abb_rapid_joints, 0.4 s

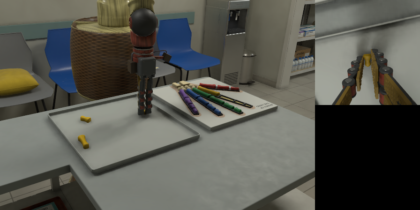R joints 35 28 36 86 0 29 82, 496 -329 849, 0 0 -100, 89 -45 0, 14. Torso joints 278. Base. Camera 1137 -1062 1289, -57 72 -40, 78 63 2
MoveAbsJ [35.4,27.6,36.4,86.2,0.2,29.3,81.5], vmax, fine, tool0;
g_MoveTo 13.8;
Set_torso [278.2];
Set_base [0.0,0.0,0.0];

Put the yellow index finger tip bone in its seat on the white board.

MoveAbsJ [34.0,24.4,35.1,87.6,0.2,32.3,78.9], vmax, fine, tool0;
g_MoveTo 0.0;
Set_base [0.1,-0.1,0.0];
